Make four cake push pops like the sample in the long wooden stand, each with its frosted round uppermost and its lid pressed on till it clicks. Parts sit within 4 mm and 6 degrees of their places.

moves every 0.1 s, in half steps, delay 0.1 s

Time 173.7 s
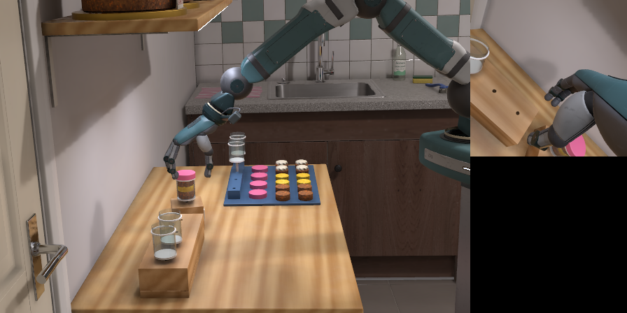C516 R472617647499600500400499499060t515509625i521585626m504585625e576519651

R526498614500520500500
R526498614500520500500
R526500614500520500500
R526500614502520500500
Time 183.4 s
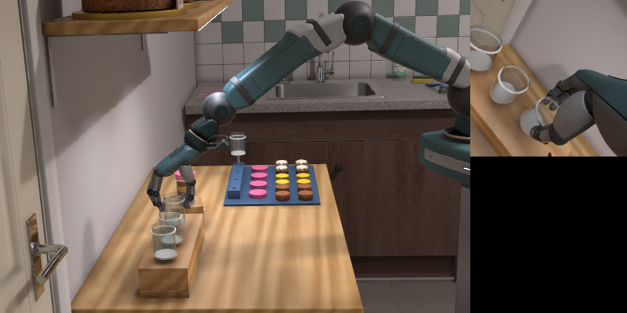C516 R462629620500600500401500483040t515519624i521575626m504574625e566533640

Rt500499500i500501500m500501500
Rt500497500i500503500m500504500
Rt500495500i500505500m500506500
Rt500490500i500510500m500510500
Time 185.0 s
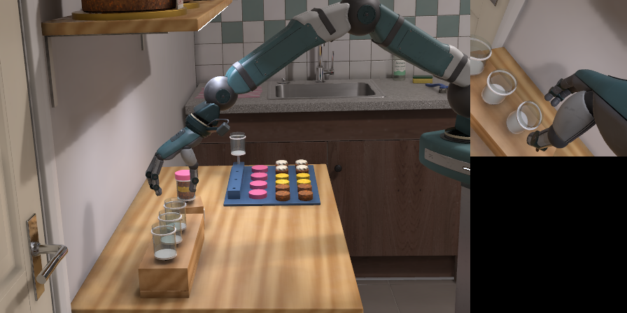C516 R463619625500600500401500486061t515509625i521585626m504584625e569528642

R523492600500516500500
R523496604500516500500
R524498608500518500500
R524498608500518500500
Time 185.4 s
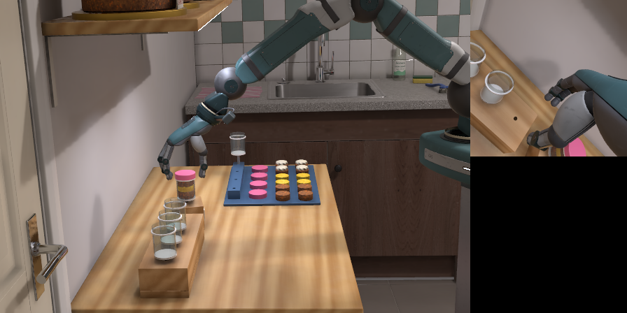C516 R468617646499600500400499499061t515509625i521585626m504584625e574521650

R526498608500518498500
R526498608500518498500
R524500608500518500500
R524500608502518500500
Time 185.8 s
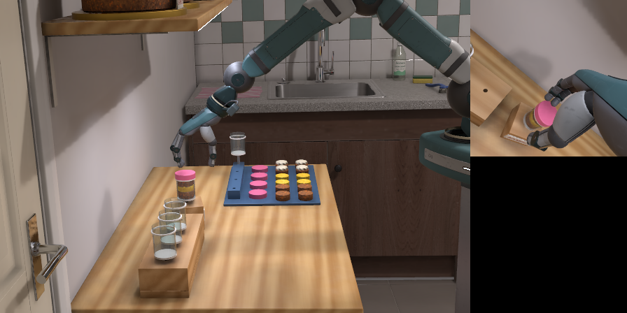C516 R474617669500600500401500513061t515509625i521585626m504584625e577518659

R526500608502518500500
R526500608500518500500
R526502608500518500500
R526504608500518500500
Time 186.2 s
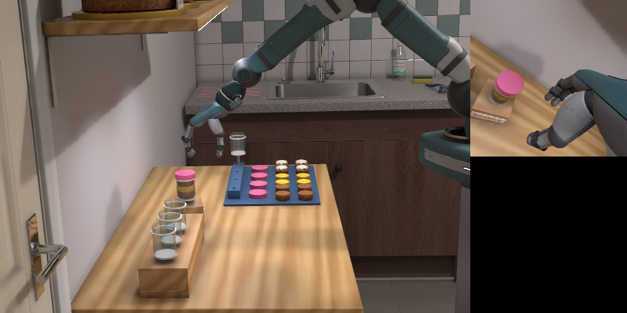C516 R478617692500600500404500527061t515509625i521585626m504584625e579517667

R524504608500518500500
R526502608500518500500
R528502608500518500500
R526504608500518500500
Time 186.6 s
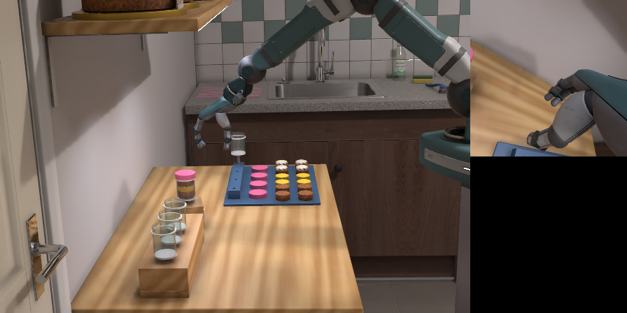C516 R483618715500600500408500540061t515509625i521585626m504584625e581519676

R526504608502516500500
R526504608502516500500
R528502608500516500500
R525502606500516500500
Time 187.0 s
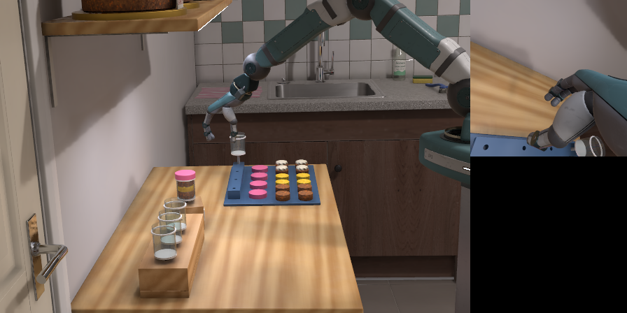C516 R488618738500600500414500551061t515509625i521585626m504584625e581523685

R525504606500516500500
R527504606500516500500
R528502608502516500500
R525504606502514502500
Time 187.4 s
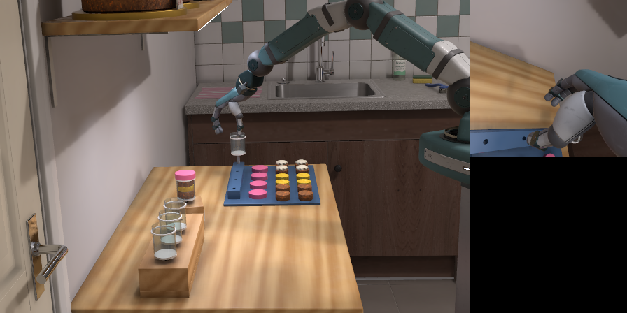C516 R494619761500600500421501562061t515509625i521585626m504584625e582529695

R525504602502514500500
R523504594500512500500
R519506574500510500500
R515506552500508500500
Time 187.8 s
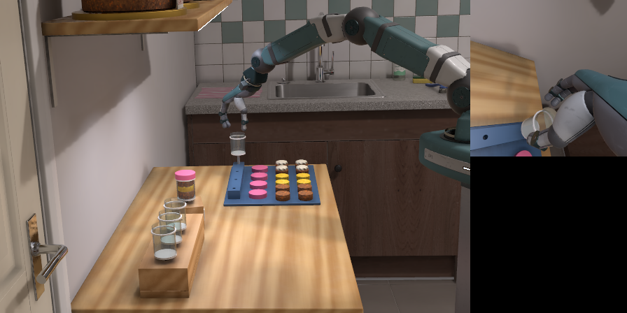C516 R498620782501600500428501569061t515509625i521585626m504584625e582540705

R508504526
hold
R502498502502500502500
hold
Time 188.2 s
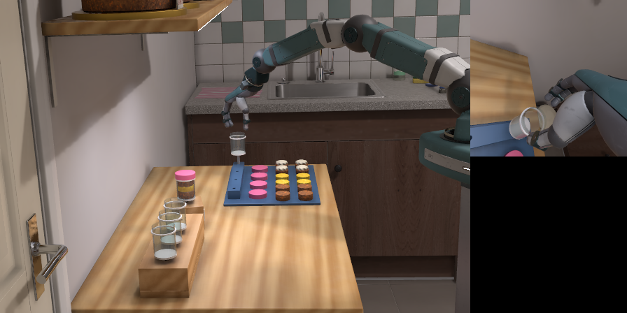C516 R499621787500600500429500571061t515509625i521585626m504584625e582545708

R500500500
R500506500
R500528500
R500550500
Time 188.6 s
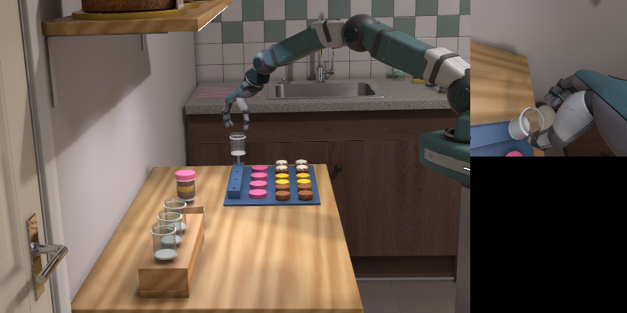C516 R499622787500600500430499571061t515509625i521585626m504584625e583545708

R498558500
R498550500
R500528498
R502508500
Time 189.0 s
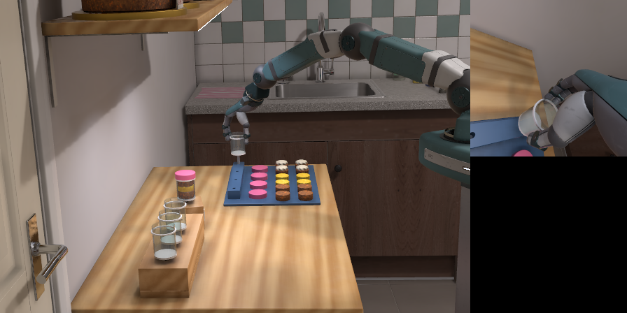C516 R499633787500600500430500571061t515509625i521585626m504584625e581550710

hold
R500500500t500506500i500495500m500494500
Rt500512500i500488500m500488500
hold
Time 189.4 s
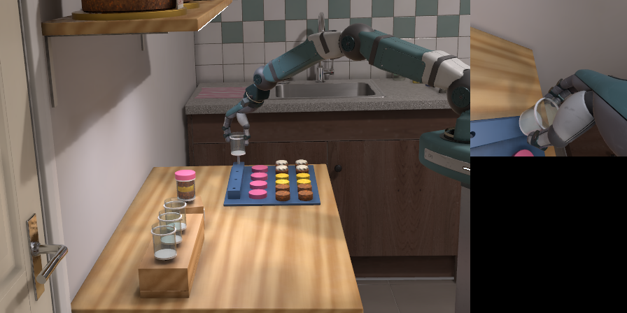C516 R499633787500600500430500571056t515511625i521583626m504582625e581551710

Rt500503500i500498500m500499500
Rt500506499i500497499m500500499
Rt500507499m500499499
Rt501508498i500495499m500497499
Rt501507499i500494499m500497500
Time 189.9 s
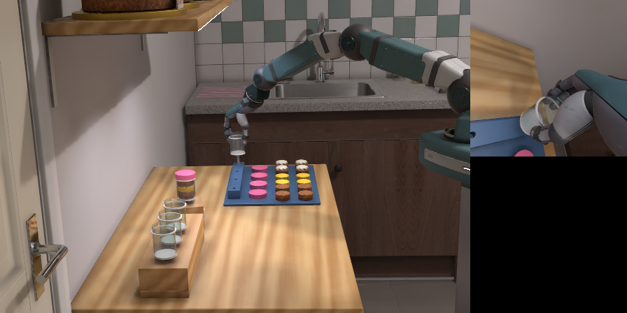C516 R499633787500600500430500571042t515519624i521576625m504576625e581551710

Rm500497500
Rm500497500
hold
R500496500
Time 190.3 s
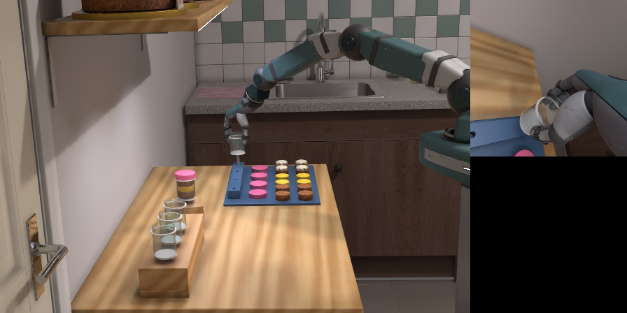C516 R499633787500600500430500571041t515519624i521575625m504575625e581551710

R500472500
R502448496
R504442474500498500500
R507450448500494498500
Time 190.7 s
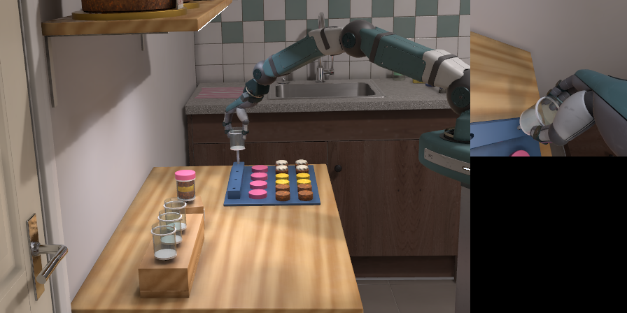C516 R499628787500600500430500571041t515519624i521575625m504575625e582547709

R509466420500492498500
R511480398500490500500
R510486390500488500500
R506488388498488498500
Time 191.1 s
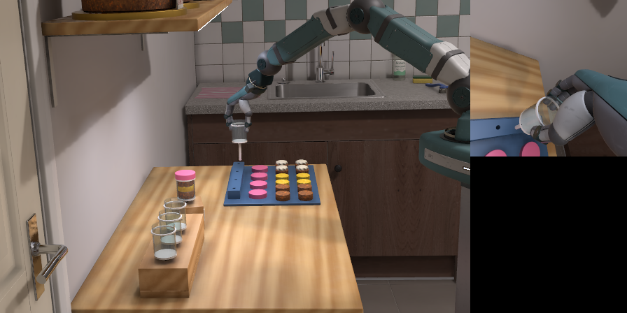C516 R502620771500600501425499567041t515519624i521575625m504575625e585530700

R502488388498486498500
R498488388500486500500
R494488386500484500500
R490488386498482498500
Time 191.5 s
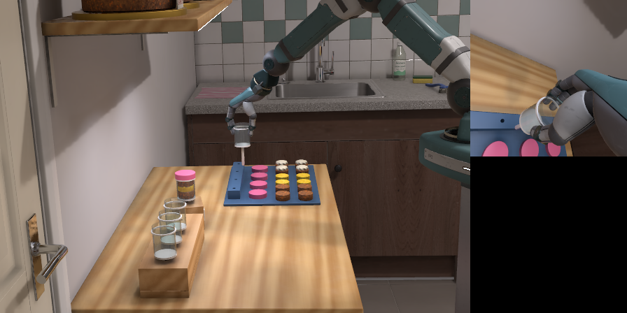C516 R503617747499600501419499559041t515519624i521575625m504575625e589517688

R484488386498482498500
R480488388498482500500
R478486386498480500500
R474488388498480500500
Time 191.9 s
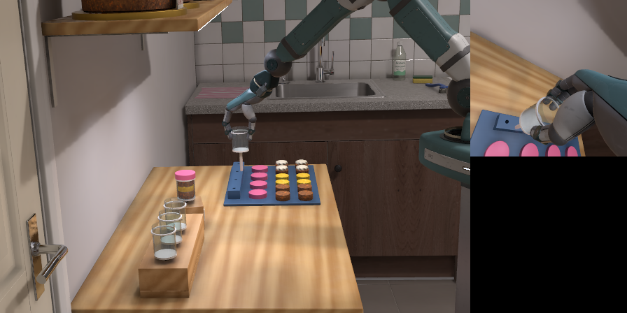C516 R501615722500600501412499547041t515519624i521575625m504575625e591511678

R470488390498480500500
R466488390500478500500
R462488389500478500500
R458488391498480500500
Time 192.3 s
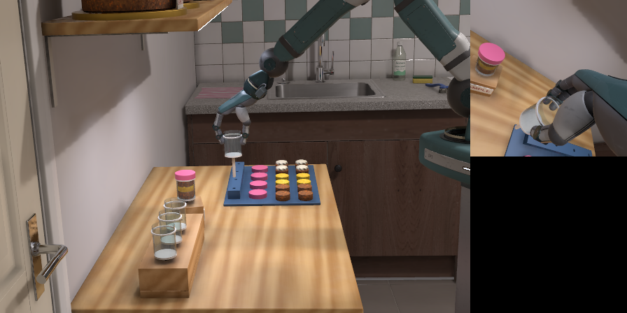C516 R495612699500600501405499532041t515519624i521575625m504575625e591508669

R454488393498480500500
R453488395500480500500
R451492397500480500500
R447496399500480500500
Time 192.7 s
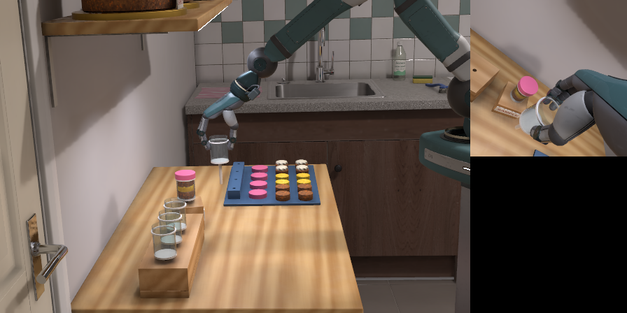C516 R486609676500600501401500517041t515519624i521575625m504575625e588509661

R443504401500482500500
R441512403498484500500
R439520407498484500500
R441524413500486502500
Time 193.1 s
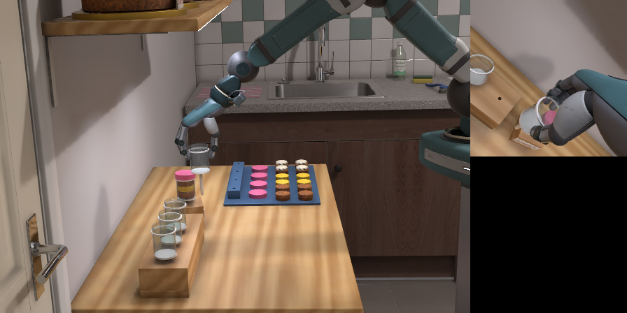C516 R474610655501600500400501503041t515519624i521575625m504575625e580515655

R455530433500490502500
R471530456500494502500
R486518478
hold
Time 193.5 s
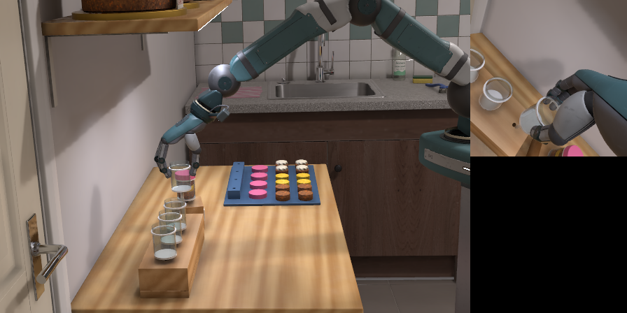C516 R464616641500600500400500495041t515519624i521575625m504575625e572524649

R500500498500500500500
hold
hold
hold
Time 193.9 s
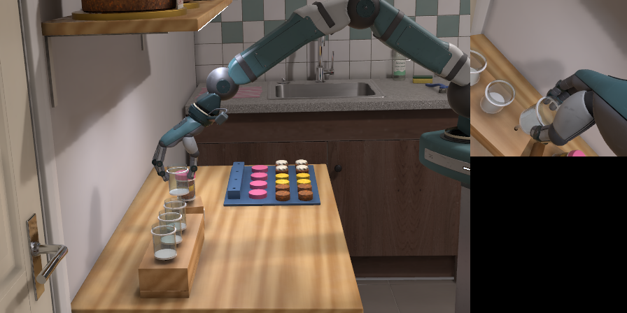C516 R464617639500600500400500494041t515519624i521575625m504575625e571525649

R498500504
R496502506
R498506504
R500508502
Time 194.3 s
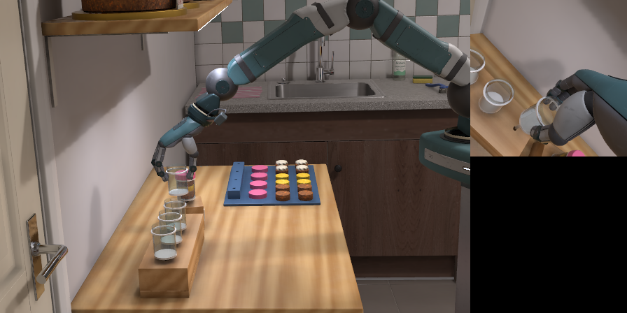C516 R463617640500600500400500495041t515519624i521575625m504575625e571525649

R500510500
R500510500
R500508500
R500508500t500507499i499496500m500497499
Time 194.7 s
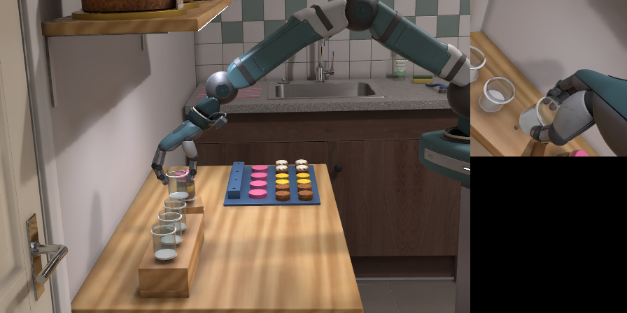C516 R463620640500600500400500495041t515519624i521575625m504575625e570526649

hold
R500502500
hold
hold
R500514500
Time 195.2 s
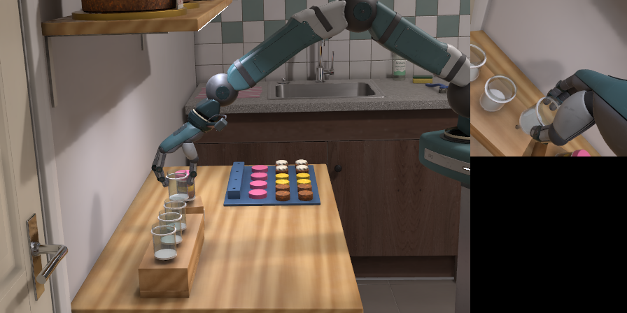C516 R463621640500600500400500495041t515519624i521575625m504574625e570526649

R502528498
R502536498
R502536498
R502532498
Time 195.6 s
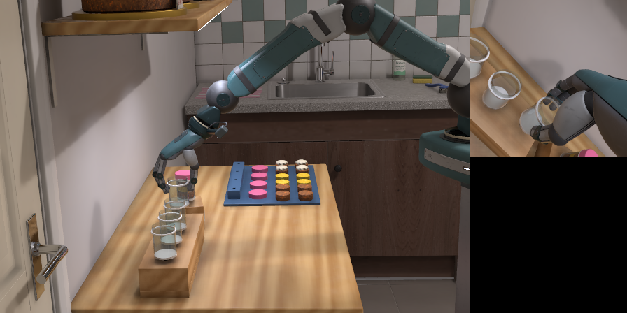C516 R463626640500600500400500495041t515519624i521575625m504574625e568528649

R502528498t499505499m500498499
R502516498t500502500i500499500m500499500
Rt500499500i500501500m500501500
Rt500497500i500504500m500503500
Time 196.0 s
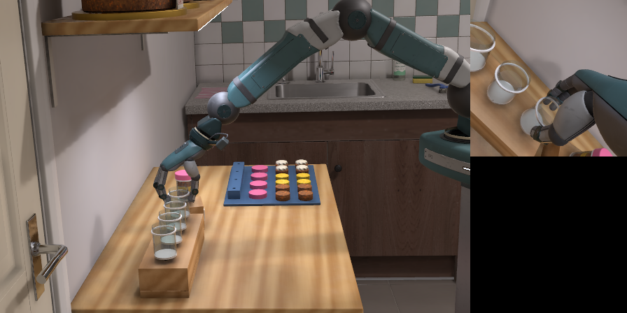C516 R464631639500600500400500495041t515518624i521575625m504574625e567531649

R500500500t500495500i500505500m500505500
Rt500491500i500509500m500509500
Rt500493500i500506500
hold
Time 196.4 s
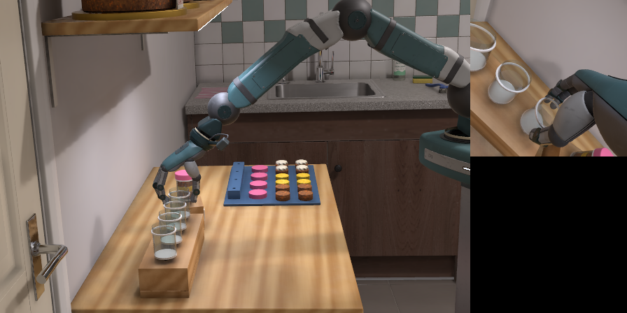C516 R464631639500600500400500495051t515514624i521581626m504580625e567531649

hold
hold
hold
hold
R500472500
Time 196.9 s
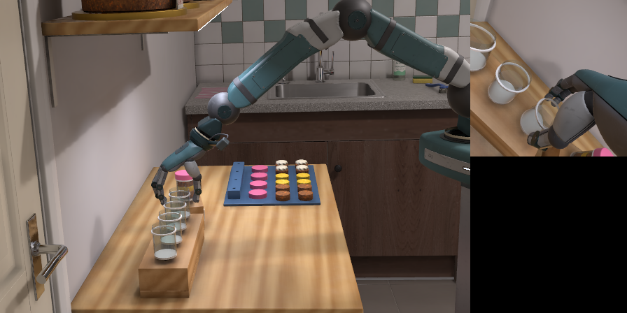C516 R464631639500600500400500495060t515509624i521584625m504584625e567531649

R502446502t500505500i500495500m500495500
R512440510
R524450522500504500500
R545468541500508500500t500504500m501500500
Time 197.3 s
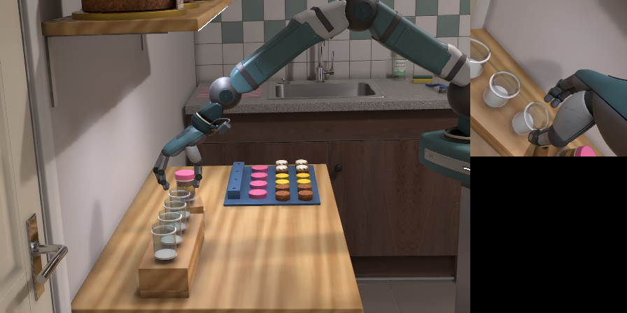C516 R466621641500600500400500495052t515513624i521580625m504580625e570526649

R567488559500510500500t501508500i500496500m500499500
R579504569500512500500t500501500i500498500
R579516571500512498500i501500500
R577526571500514498500
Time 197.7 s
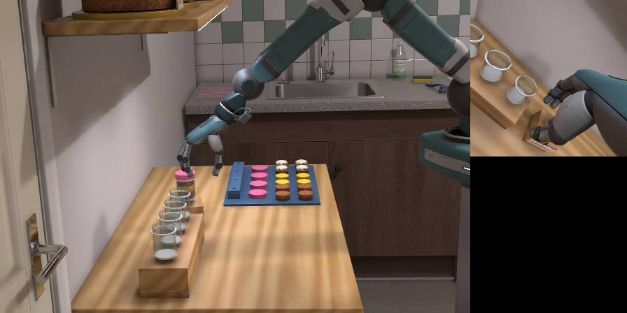C516 R480619654499600500400499503046t515518624i521577626m504579625e579516653

R577532571500514498500t500498500i500501500
R577532571500514498500
R577532571500516500500
R577532571500516500500
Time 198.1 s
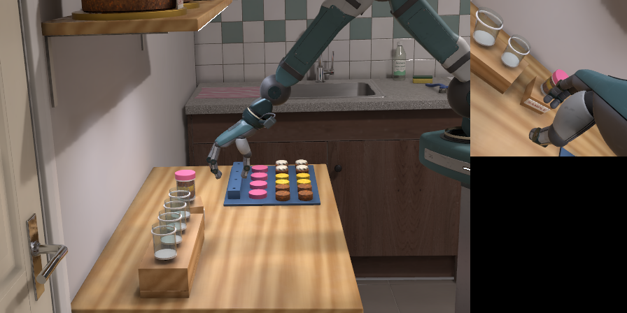C516 R497626669500600500401500514049t515515624i521579626m504579625e586510659

R579534571500516498500
R577532571500518498500
R577532573500518500500
R579534573500520500500
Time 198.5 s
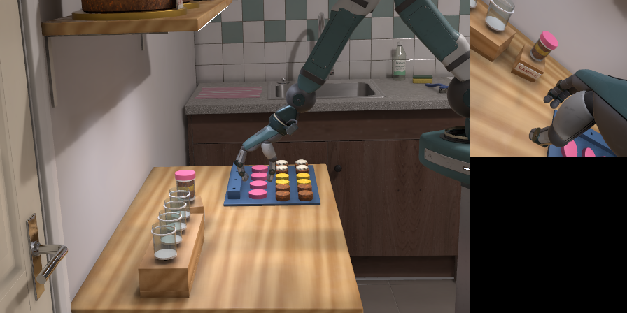C516 R513633684500600500404500528049t515515624i521579626m504579625e590508665

R579534571500520498500
R579532573500522498500
R579532573500522500500
R577532571502522500500
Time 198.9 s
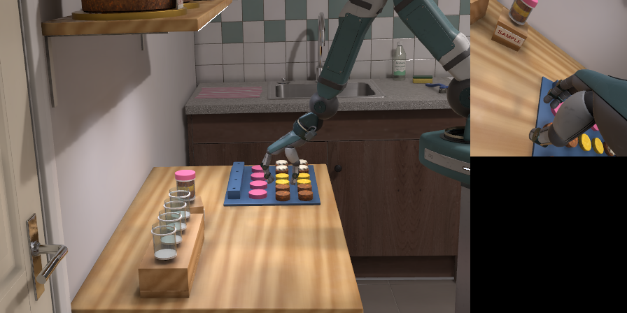C516 R530640699500600500410500543049t515515624i521579625m504579625e592508673

R573532567502522500500
R557532553500518498500
R541532537500512498500
R522518522
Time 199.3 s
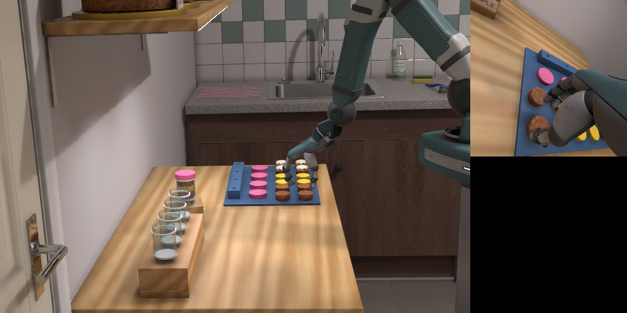C516 R544647711500600500417500556049t515515624i521579625m504579625e593511681

R508506508500502500500
hold
hold
hold
hold
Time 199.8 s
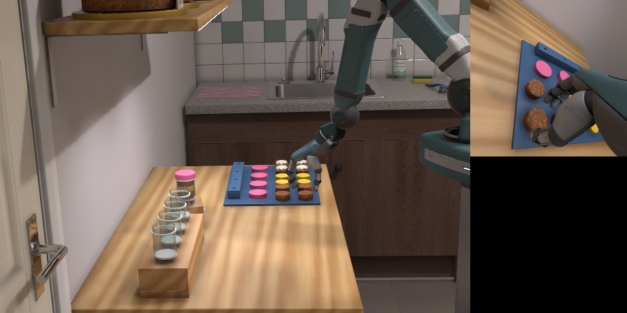C516 R545649712500600500418500557049t515515624i521579625m504579625e593512684

R500502500
R500506502
R500510502
R500510500
R500510498
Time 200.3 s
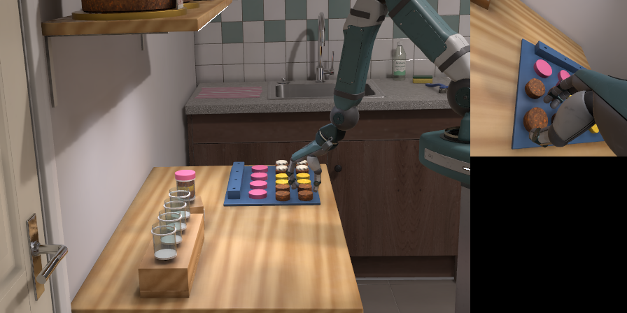C516 R545650713500600500418500557049t515515624i521579625m504579625e592513685

R500510500
R500510500
R500510500
R500510500
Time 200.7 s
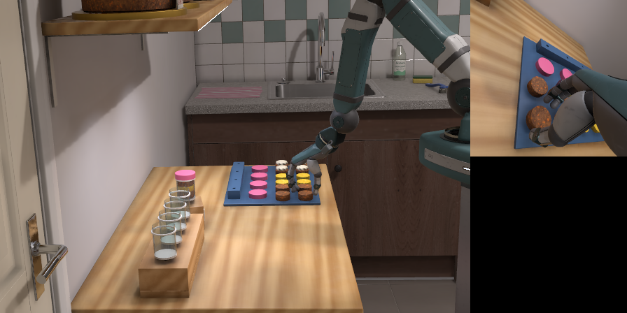C516 R545653713500600500418500557049t515515624i521579626m504579625e590515686

R500510500
R500508500
hold
hold
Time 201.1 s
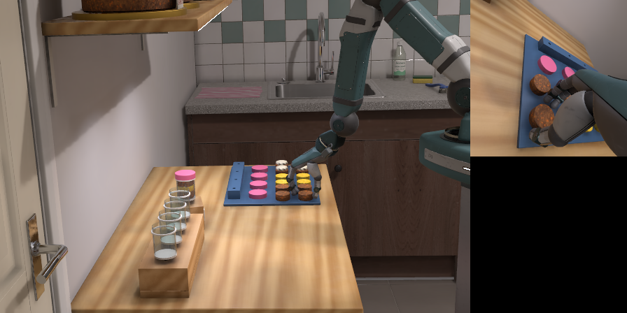C516 R545655713500600500418500557049t515515624i521579625m504579625e589517687

Rt500505500i500495500m500495500
Rm500490500
Rt500505500i500495500m500494500
Rt500504500i500495500m500496500
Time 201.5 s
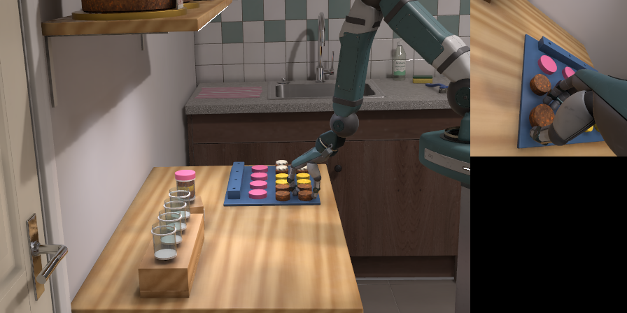C516 R545655713500600500418500557040t515519624i521575626m504573625e589517687

Rt500504500i500495500m500497500
Rt500504500
Rt500502500i500498500m501500500
Rt500506499i500497499m500499500
hold
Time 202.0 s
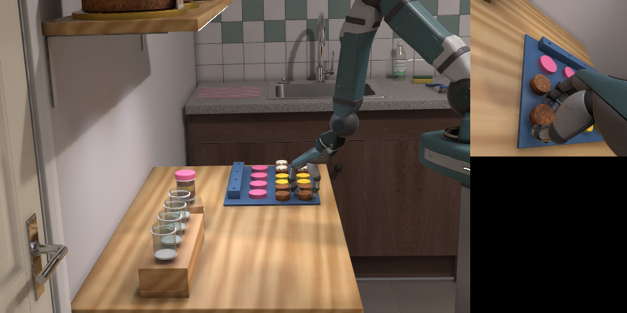C516 R545655713500600500418500557035t515520625i521571626m504571625e589517687

Rt500508499i500495499m500496500
Rt500506499m500497499
Rt500504499i500496499
hold
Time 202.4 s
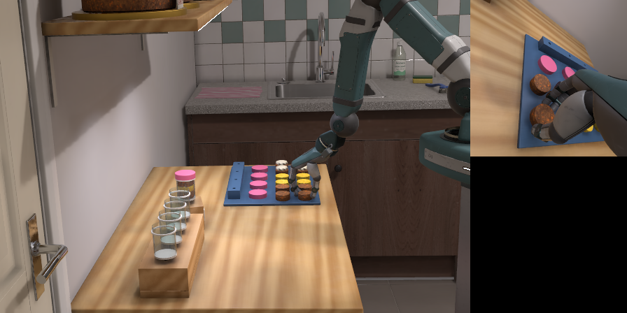C516 R545655713500600500418500557033t515522624i521570625m504570625e589517687

R500496498
R496474492500498500500t501505499i500498500m500499500
R488452482500494500500
R471448456500486500500
